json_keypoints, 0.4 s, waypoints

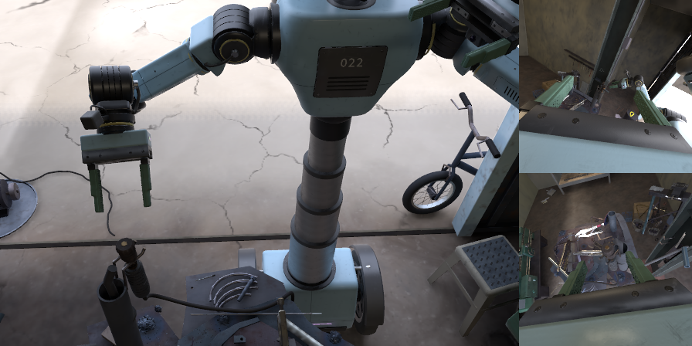R 394 -437 373, 77 9 -63, 11 -99 0, 70. L 302 77 629, 43 -90 -7, -89 -44 13, 110. Camera 909 -221 989, -68 3 -73, 4 100 0
{"right": {"points": [301.2, -447.3, 448.8, 389.0, -392.2, 373.5, 398.8, -481.6, 373.2]}, "left": {"points": [250.8, 184.5, 637.8, 244.4, 48.2, 637.6, 360.3, 104.8, 621.3]}}

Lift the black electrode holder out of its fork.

{"right": {"points": [304.2, -446.5, 442.2, 391.7, -392.2, 365.9, 400.8, -481.7, 365.8]}, "left": {"points": [250.8, 184.6, 637.9, 244.5, 48.3, 637.7, 360.4, 104.9, 621.4]}}
